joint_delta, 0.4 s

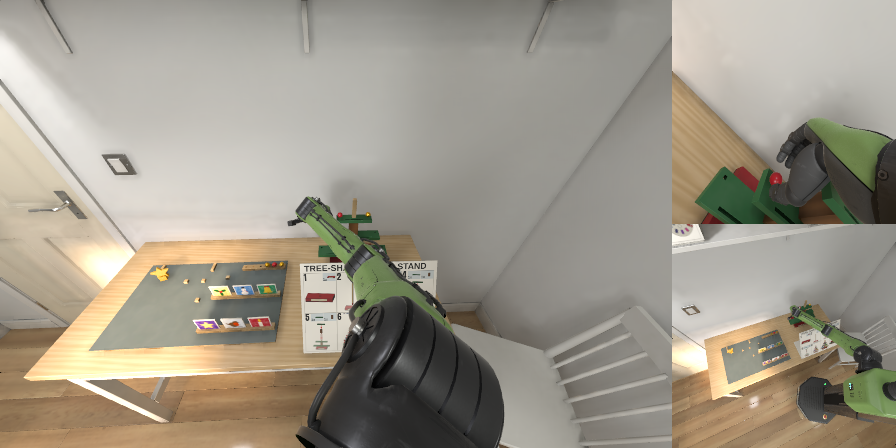R joints 27 47 60 -72 37, 478 -674 192, -23 -26 -94, 51 -86 11, 31, tips 15 23 125, 24 69 125, 7 69 125, -10 40 66. Torso joints 795. Base. Head -60 39. Camera 93 -76 782, 39 -68 -63, -87 -50 0

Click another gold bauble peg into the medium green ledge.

R418524691382608499t500501499i500501500m500500500r500500500 B500500500 E500500
